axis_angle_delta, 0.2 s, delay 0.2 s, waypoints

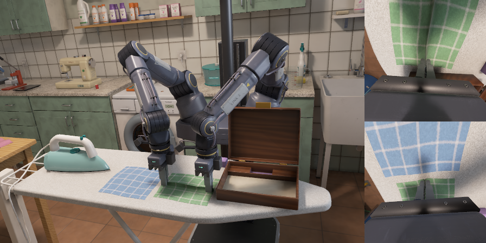R 528 -119 892, 0 0 -100, -100 3 0, 3. L 534 44 892, 0 0 -100, -100 2 0, 2. Base. Camera 1332 303 1436, -87 -36 -34, -35 93 -10

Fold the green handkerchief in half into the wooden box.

right position: 0.0 0.0 1.2; rotation: -0.07 0.71 -0.70 0.2; gripper: 0.0
left position: -0.1 0.1 1.1; rotation: -0.07 0.38 -0.92 0.6; gripper: 0.6
base: 0.0 0.0 0.0
